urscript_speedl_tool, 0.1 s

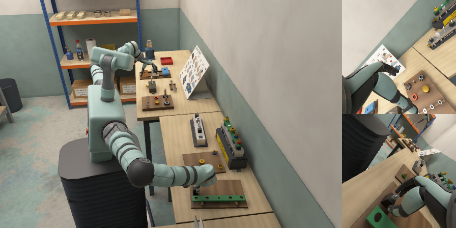R 103 946 827, 0 100 0, -6 0 100, 33, tips 13 16 104, 18 62 105, 3 62 105. L -154 736 1594, 0 100 0, -96 0 -28, 81, tips 13 10 103, 18 -89 104, 3 -90 105. Base. Camera 1002, -1 55 83, 100 1 0

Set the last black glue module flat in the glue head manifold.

speedl(in_tool([-0.003, 0.001, 0.023, 0.00, 0.00, 0.00]), a=5) # right
rq_move(150) # right
set_thumb([0.000, 0.000, 0.000]) # right
set_index([0.000, 0.000, 0.000]) # right
set_middle([0.000, 0.000, 0.000]) # right
speedl(in_tool([0.000, 0.000, 0.000, 0.00, 0.00, 0.00]), a=5) # left
rq_move(0) # left
set_thumb([0.000, 0.000, 0.000]) # left
set_index([0.000, 0.000, 0.000]) # left
set_middle([0.000, 0.000, 0.000]) # left
set_base([0.000, 0.000, 0.00])
